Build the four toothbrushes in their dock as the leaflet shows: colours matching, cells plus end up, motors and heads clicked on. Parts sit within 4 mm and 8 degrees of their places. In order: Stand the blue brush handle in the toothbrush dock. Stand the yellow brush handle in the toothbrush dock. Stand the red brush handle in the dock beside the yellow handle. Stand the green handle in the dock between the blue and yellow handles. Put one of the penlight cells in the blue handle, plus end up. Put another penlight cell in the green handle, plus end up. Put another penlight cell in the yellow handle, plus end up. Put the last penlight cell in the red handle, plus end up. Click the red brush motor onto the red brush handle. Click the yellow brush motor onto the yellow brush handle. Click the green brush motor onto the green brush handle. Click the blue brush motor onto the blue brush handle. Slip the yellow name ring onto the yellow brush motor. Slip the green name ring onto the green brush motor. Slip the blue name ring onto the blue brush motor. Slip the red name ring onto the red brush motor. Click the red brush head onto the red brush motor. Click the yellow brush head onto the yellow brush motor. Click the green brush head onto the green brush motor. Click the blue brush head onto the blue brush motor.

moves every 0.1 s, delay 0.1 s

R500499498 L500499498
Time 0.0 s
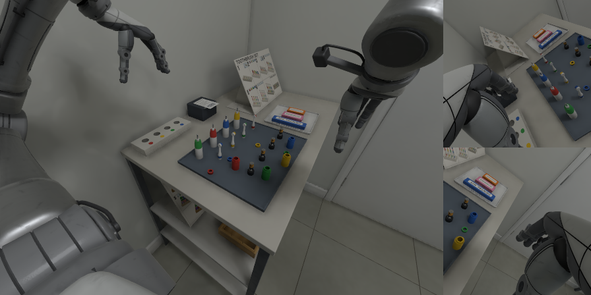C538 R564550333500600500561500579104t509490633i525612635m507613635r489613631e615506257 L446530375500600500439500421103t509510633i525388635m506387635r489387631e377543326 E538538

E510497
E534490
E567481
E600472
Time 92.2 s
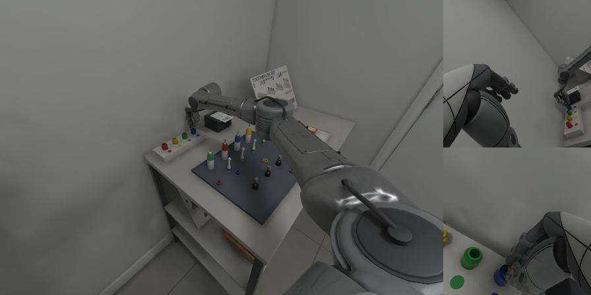C537 R460614451494600503429494571005t516538634i526559636m507559635r489547560e535556362 L382541305521575562471566430103t509510633i525388635m506387635r489387631e370603236 E468537

Rt498510497
Rt498510497
R501499498t498509498i499494498
Rt498507498i499495498m500498499
Rt499504499i499497499m500499500
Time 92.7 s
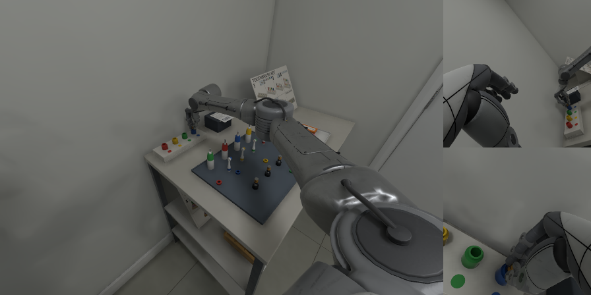C537 R460614451494600503429494571006t516538634i526559636m507560635r489547560e535557362 L382541305521575562471566430103t509510633i525388635m506387635r489387631e370603236 E468537

R501498498t500501500i499500500m500499500
Rt500500499i500501500m500501500
R501497498t500500499i500501500
R501494498t500499500i500501500m500501500
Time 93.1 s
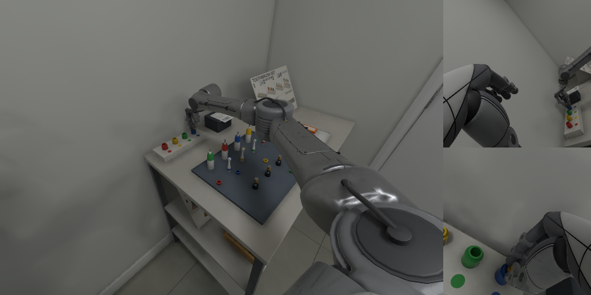C537 R460614451494600503429494571008t516537634i526561636m507561636r489547560e535556362 L382541305521575562471566430103t509510633i525388635m506387635r489387631e370603236 E468537

R501489498t500499500i500501500m500501500
R505484495500499500500t499496500i500505500m500505500
R515480490500498500500t499493500i500510500m500510500r500498505
R528480484500497500500t499493500r500497507
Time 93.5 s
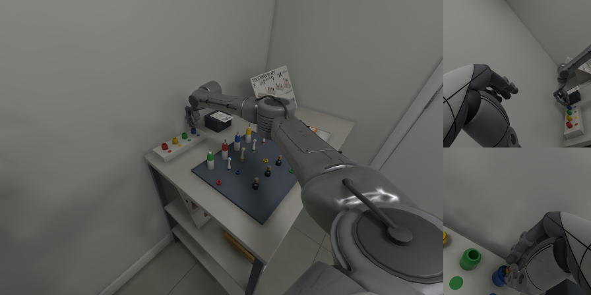C537 R461609450494600503429494570014t516534634i526564636m507564636r489547560e541553362 L382541305521575562471566430103t509510633i525388635m506387635r489387631e370603236 E468537

R539482478500496500500t499496500r500497507e552486498
R546486474499496500500t500499500r500499506e556485494
R549488473499496500500t500501500r500499504
R549490473499496500500r500500503
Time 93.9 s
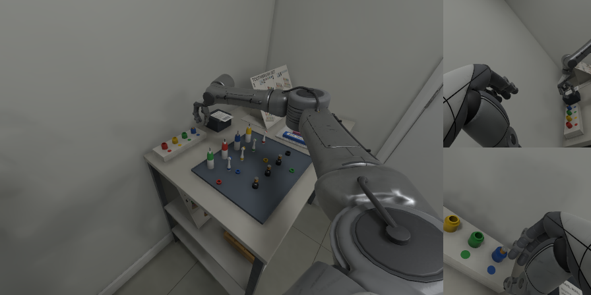C537 R475603442495600504426493567027t515529634i526571636m507571636r489544568e559548361 L382540305521575562471566430103t509510633i525388635m506387635r489387631e370603236 E468537

R549492472498497500500
R549493472498497500500
R548493473499497500500
R548494473499497500500
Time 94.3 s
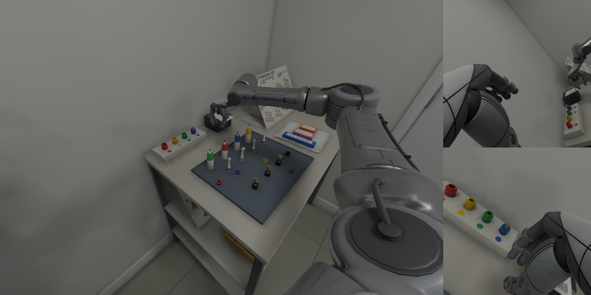C537 R496600431494600503423494563026t515530634i526572636m507571636r489544571e582543353 L382541305521575562471566430103t509510633i525388635m506387635r489387631e370603236 E468537

R549494472498497499500e537481475
R549495472498496499500
R549495472499496500500
R549496473499497500500
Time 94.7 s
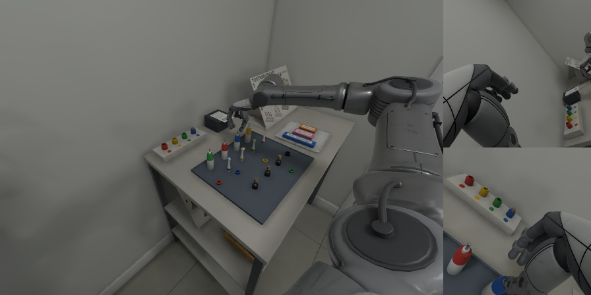C537 R519598419495600503419494559026t515530634i526572636m507571636r489544571e604533338 L382541305521575562471566430103t509510633i525388635m506387635r489387631e369603236 E468537

R549497473499497499500
R548498472499497499500
R548499472499497500500
R548501473499496500500
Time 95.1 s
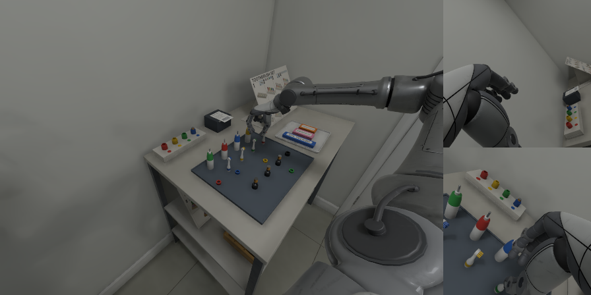C537 R539597408495600503417494555026t515530634i526572636m507571636r489544571e615524323 L382541305521575562471566430103t509510633i525388635m506387635r489387631e369603236 E468537

R546503474499496500500
R539507478499496499500
R528513484499497499500
R517520491499498500500
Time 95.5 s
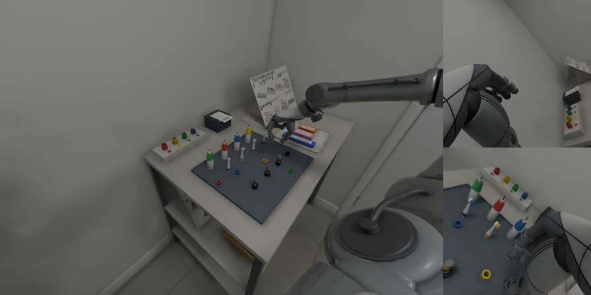C537 R555599399495600503414495551026t515530634i526572636m507571636r489544571e619518315 L382541305521575562471566430103t509510633i525388635m506387635r489387631e369603236 E468537

R507528495
R502528498499499499500
R500520499
R500511498500500500500
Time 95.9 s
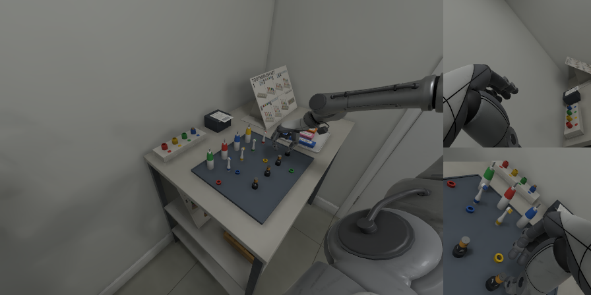C537 R560609397495600501413495549026t515530634i526572636m507571636r489544571e619520316 L382541305521575562471566430103t509510633i525388635m506387635r489387631e369603236 E468537

hold
hold
hold
hold
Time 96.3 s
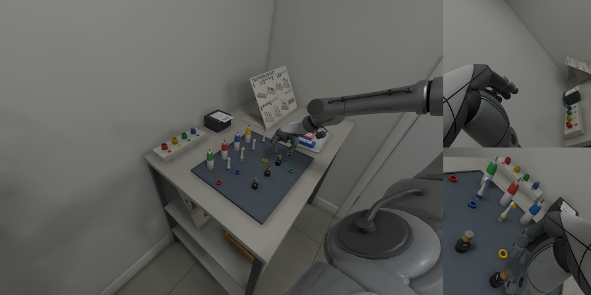C537 R560613397495600501413495550026t515530634i526572636m507571636r489544571e618521317 L382541305521575562471566430103t509510633i525388635m506387635r489387631e369603236 E468537

hold
hold
R499498499
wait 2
R499499499
hold
R500499499
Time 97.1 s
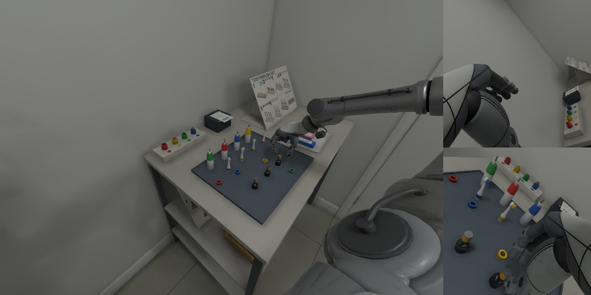C537 R560613397495600501413495549026t515530634i526572636m507571636r489544571e618521317 L382541305521575562471566430103t509510633i525388635m506387635r489387631e369603236 E468537

R500505499
R500513499
R500515498
R499513498
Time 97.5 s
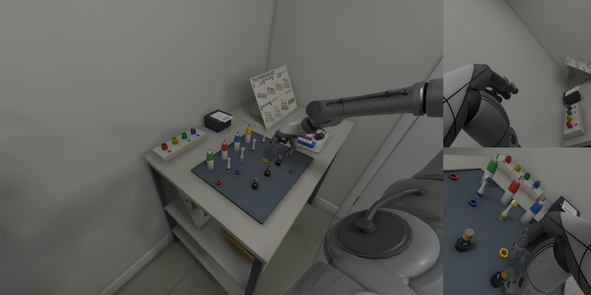C537 R560616397495600501413496550026t515530634i526572636m507571636r489544571e618523319 L382541305521575562471566430103t509510633i525388635m506387635r489387631e369603236 E468537

R499506499
R500501499
hold
hold
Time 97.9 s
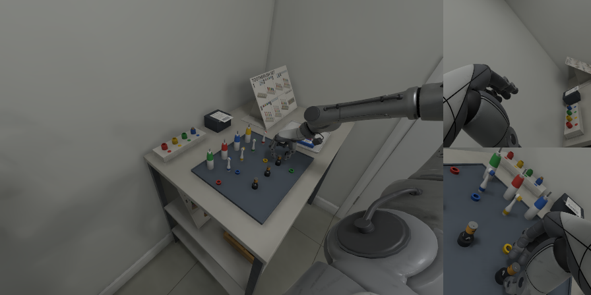C537 R560619397495600501413495549026t515530634i526572636m507571636r489544571e618523319 L382541305521575562471566430103t509510633i525388635m506387635r489387631e369603236 E468537

Rt500501500i500496499m500497499
R500499499t501504500i500493499m500494499
hold
Rt501504500i500495500m500495500
Rt501504500i500496500m500496500
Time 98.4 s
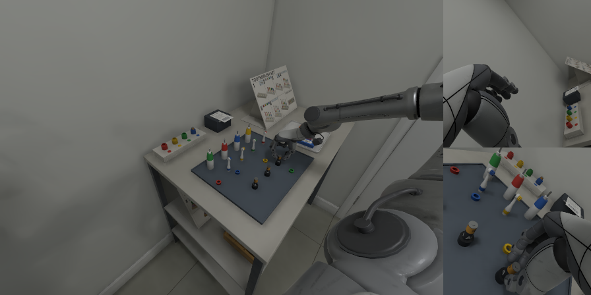C537 R560619397495600501413495549016t516533634i526565635m507566635r489544571e618523319 L382541305521575562471566430103t509510633i525388635m506387635r489387631e369603236 E468537

Ri500496500m500496500
Rt501504500i500495500m500495500
Rt501504500i500495500m500495500
R500495498t500499500i500497500m500495500
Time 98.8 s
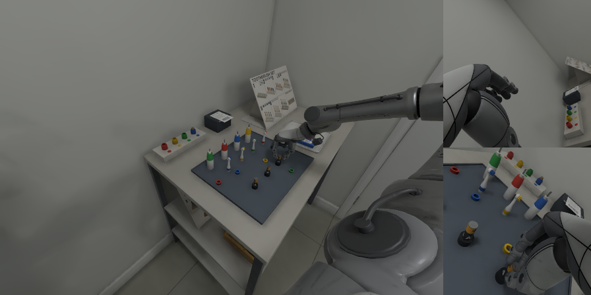C537 R560619397495600501413495549008t516536634i526560636m507561636r489544571e618523319 L382541305521575562471566430103t509510633i525388635m506387635r489387631e369603236 E468537

R500491498t500503499i499499499m500499499
R499486499t501508497i499498498m500498498r500500498
R498483499t502514496i499497499m499498498r500500497
R491482501t501512497i499496499m499496498r500500497
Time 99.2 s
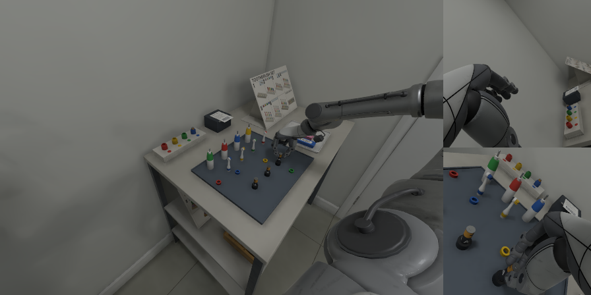C537 R560615397495600501413495550007t516537634i526560635m507560635r489544570e618522318 L382541305521575562471566430103t509510633i525388635m506387635r489387631e369603236 E468537

R482482505501500499500t501510497i498495498r500500497
R468484511502500499500t500509497i498493497m500494497r500500497
R456486515502500499500t500509497r500500497
R450487518502500499500t500509497m500495498r500500497
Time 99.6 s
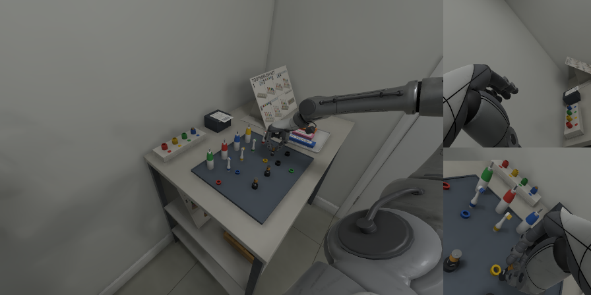C537 R550609401497600503413496549005t517539634i526560635m506560635r489544566e617523320 L382541305521575562471566430103t509510633i525388635m506387635r489387631e369603237 E468537

R448488518502500499500t500510497i499494498r500501497e481519530
R447489518503500499500t500510497r500501497e477517531
R447490517t500510497
R447491517503500500500t500509497r500501498
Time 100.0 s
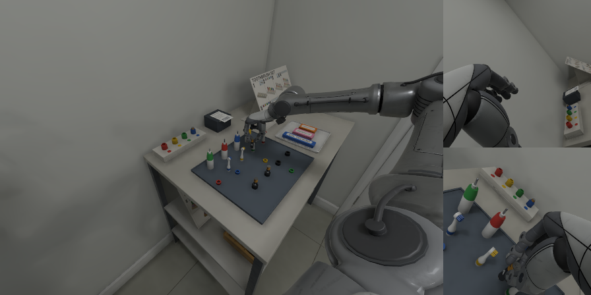C537 R525604410499600505413497549005t517538634i526560635m506560635r489545562e607532335 L382541305521575562471566430103t509510633i525388635m506387635r489387631e369603236 E468537

R447492518503500500500t500509497
R447492518503500499500t500509497r500501499
R447493518t500510497r499501499
R447494518502500499500t500510497
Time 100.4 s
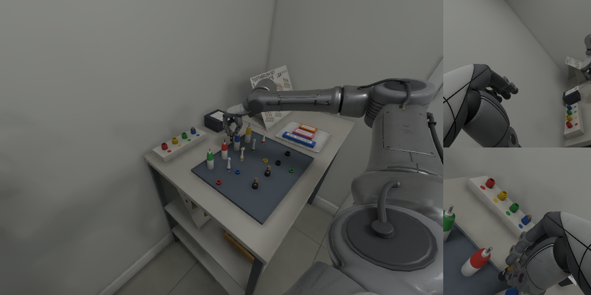C537 R505601417500600507413496549005t517538634i526560635m506560635r489546561e597538344 L382541305521575562471566430103t509510633i525388635m506387635r489387631e369603236 E468537

R447494518503500499500t500510497e453511526
R447494518t499509497
R447495518503500500500t499509497
R448497518503500499500t499509497
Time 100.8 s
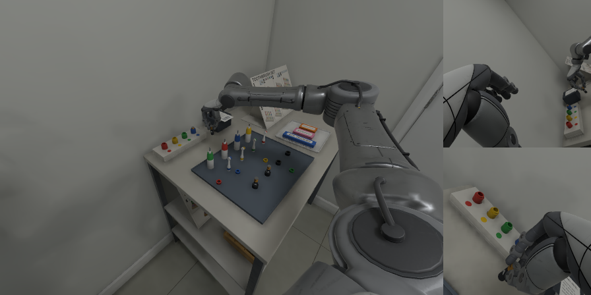C537 R483598426501600509413496549005t517538634i526560635m506560635r488546560e578542355 L382540305521575562471566430103t509510633i525388635m506387635r489387631e369602236 E468537

R448497518503500499500t499510497
R448499517503500499500t499510497
R449502517503500499500t499510497
R457506514503500499500t499510497e445508503
